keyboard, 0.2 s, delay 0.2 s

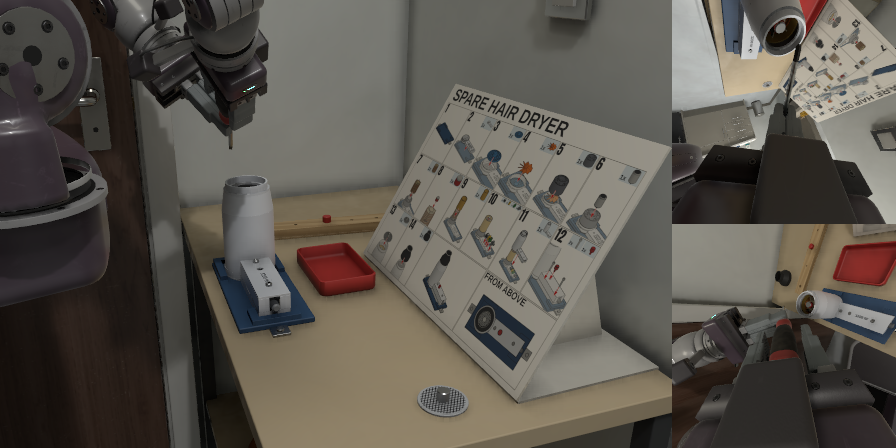R -132 150 824, -12 61 78, 56 70 -45, 48. L -142 187 877, 67 66 -35, 73 -47 50, 5. Base. Camera 429, 0 35 94, 100 0 0

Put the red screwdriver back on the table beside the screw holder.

R> d4 r15 s19 q1 l1 L> a1 f1 w1 i1 e1 x5
